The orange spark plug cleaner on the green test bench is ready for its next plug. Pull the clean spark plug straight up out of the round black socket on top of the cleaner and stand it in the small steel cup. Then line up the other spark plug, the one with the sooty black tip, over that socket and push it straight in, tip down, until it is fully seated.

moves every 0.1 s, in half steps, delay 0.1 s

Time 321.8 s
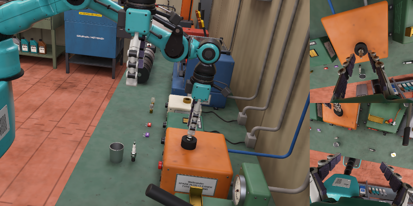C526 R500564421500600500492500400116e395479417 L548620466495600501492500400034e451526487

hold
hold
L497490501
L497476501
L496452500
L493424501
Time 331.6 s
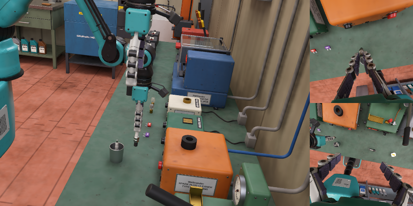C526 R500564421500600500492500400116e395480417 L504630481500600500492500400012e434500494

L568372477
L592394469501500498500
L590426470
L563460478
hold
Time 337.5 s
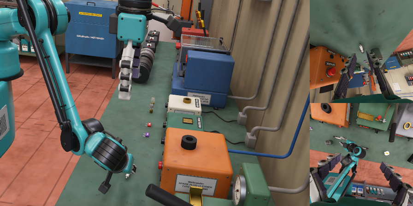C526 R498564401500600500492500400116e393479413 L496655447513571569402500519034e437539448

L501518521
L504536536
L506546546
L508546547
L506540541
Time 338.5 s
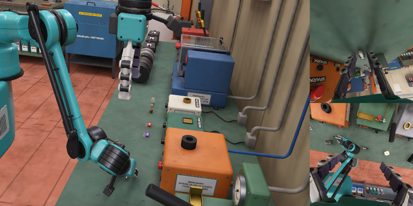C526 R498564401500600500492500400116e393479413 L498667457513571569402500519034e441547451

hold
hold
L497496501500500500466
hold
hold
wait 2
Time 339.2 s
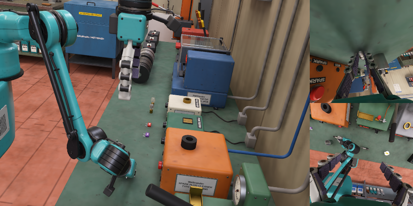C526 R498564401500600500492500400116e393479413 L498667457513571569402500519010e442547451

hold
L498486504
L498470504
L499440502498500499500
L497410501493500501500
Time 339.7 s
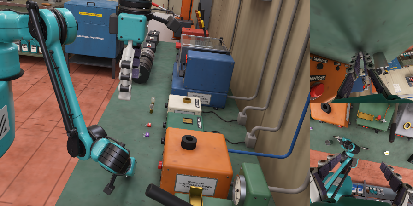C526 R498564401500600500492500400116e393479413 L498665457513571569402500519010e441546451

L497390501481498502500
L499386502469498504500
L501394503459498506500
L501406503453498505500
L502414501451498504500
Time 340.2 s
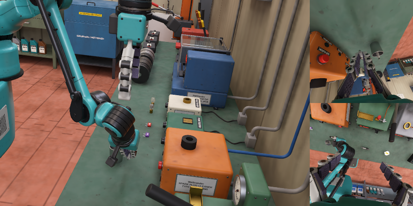C526 R498564401500600500492500400116e393479413 L499645457511582556402500518010e438524458

L503420499450496506500
L504424500450496506500
L506428501450496506500
L508432502450498506500
L510432503448498505500
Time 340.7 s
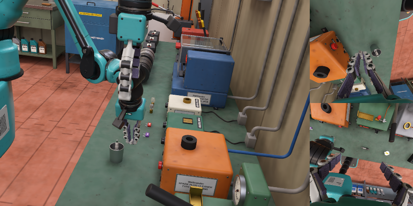C526 R498564401500600500492500400116e393479413 L500630457506596526401502515010e431504473

L513434502448498505500
L514434503448498505500
L516436504450498506500
L521436504450496506500
L526436507450496506500
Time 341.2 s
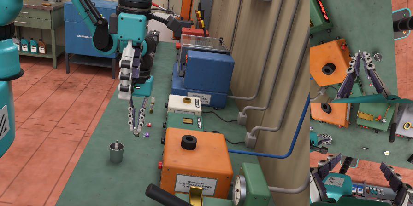C526 R498564401500600500492500400116e393479413 L503618457501600492401502513010e425494487

L530438507448496505500
L537442510448498505500
L547446513448498505500
L557456516450498506500
L569466520450498506500
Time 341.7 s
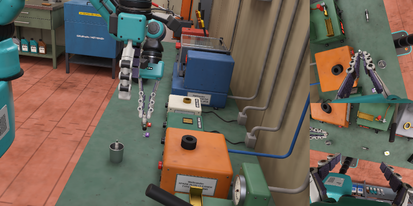C526 R498564401500600500492500400116e393479413 L510606458497591459401502510010e426492496

L579478525450498506500
L594486531450496506500
L610492536460498504500
L623496541474498502500
L626510540
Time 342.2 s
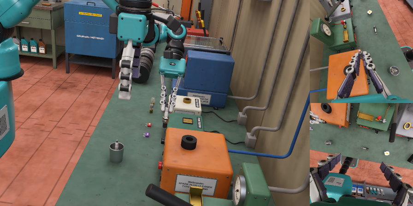C526 R498564401500600500492500400116e393479413 L528603463494573432400500509010e439504505

L618528538
L591546529
L555554519
L525546508
L505528503
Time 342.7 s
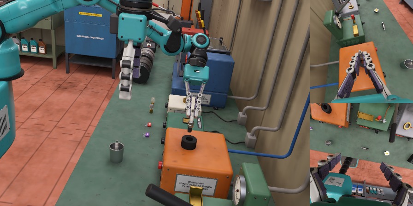C526 R498564402500600500492500400116e393479413 L548610469494571430400500509010e453525509

hold
hold
hold
L498498499
hold
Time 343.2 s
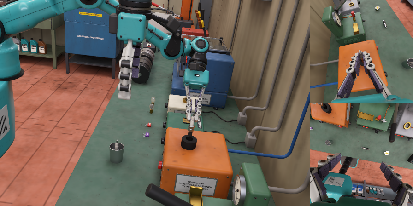C526 R498564401500600500492500400116e393479413 L548613470494571430400500508010e454528509

hold
hold
L496496498
hold
L496496498
L496496498
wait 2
L498498499
L497504501497500501500
L499508502
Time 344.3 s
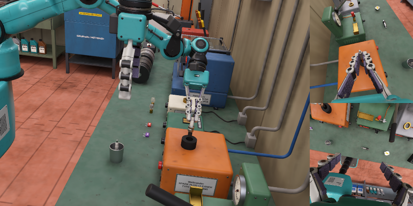C526 R498564402500600500492500400116e393479413 L548613469494571430400500508010e454527509

L499512502
L499512502
L497512501
L497512501
L497512501
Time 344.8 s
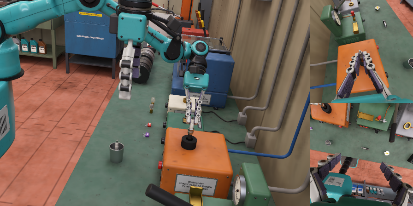C526 R498564402500600500492500400116e393479413 L548616469494570429400500508010e455530509

L498512499
L498512499
L498512499
L498512499
L497512501
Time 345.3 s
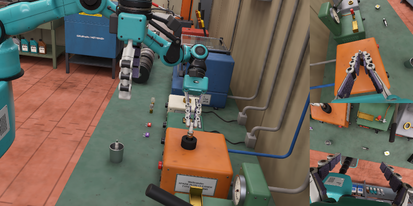C526 R498564402500600500492500400116e393479413 L548619469494570429400500508010e456532509

L497512501
L497512501
L496512498
L496510498
L496510498
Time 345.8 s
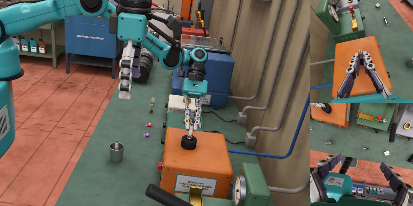C526 R498564402500600500492500400116e393479413 L548622470494570429400500508010e457534509

L497510501
L497512501
L497496501
hold
hold
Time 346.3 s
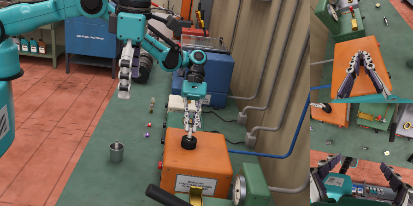C526 R498564401500600500492500400116e393479413 L548624469494570428400500508010e457535510

hold
hold
hold
L498496499501500498540
hold
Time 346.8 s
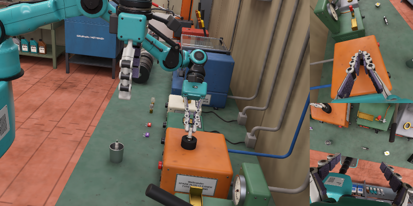C526 R498564402500600500492500400116e393479413 L548623469494570429400500508010e457534509

hold
L497496501500500500500
hold
hold
L498494499
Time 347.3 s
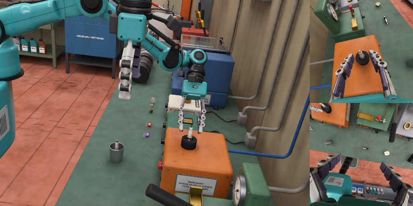C526 R498564402500600500492500400116e393479413 L548623469494570429400500508050e457534509

L498482499
L498464499
L496434500
L493410501
L476392503
L456388507
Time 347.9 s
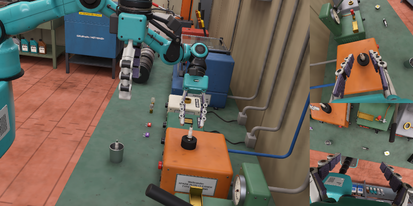C526 R498564402500600500492500400116e393479413 L548614470494571429400500508050e453526509

L429402511
L414422514
L417446513
L431466512
L456480507
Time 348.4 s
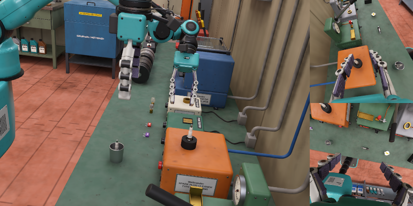C526 R498564401500600500492500400116e393479413 L535597472495571429400501508050e442508510

hold
hold
hold
hold
hold
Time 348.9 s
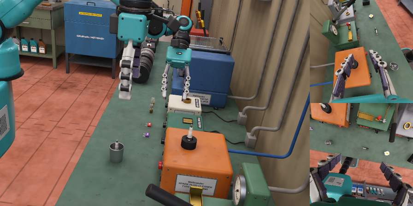C526 R498564401500600500492500400116e393479413 L531596473494570429400500508050e440506510

hold
hold
hold
hold
hold
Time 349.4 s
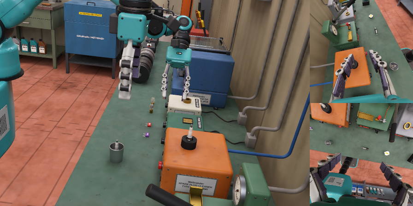C526 R498564402500600500492500400116e393479413 L531596473494570429400500508050e440506510

hold
hold
hold
hold
hold
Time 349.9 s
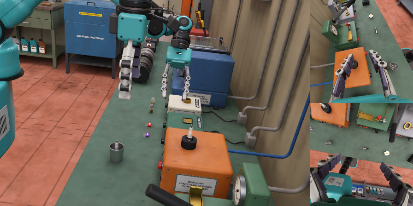C526 R498564402500600500492500400116e393479413 L531596473494570429400500508050e440506510

done
